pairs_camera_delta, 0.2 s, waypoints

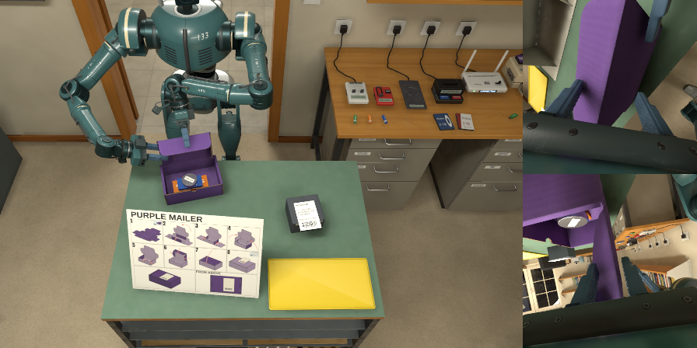R -361 -77 1579, 87 8 49, -25 -78 57, 35. L -275 -125 1564, 11 91 40, -21 -37 90, 79. Base. Camera 2269, 2 -59 -81

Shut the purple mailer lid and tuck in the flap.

R: position x=-17 y=+9 z=-7 rotation rx=+0.0 ry=-0.3 rz=-0.4 grip=+7 | L: position x=+0 y=+0 z=+3 rotation rx=+0.8 ry=-0.1 rz=+0.4 grip=-1 | base forward=+0 left=+0 turn_left=+0.0
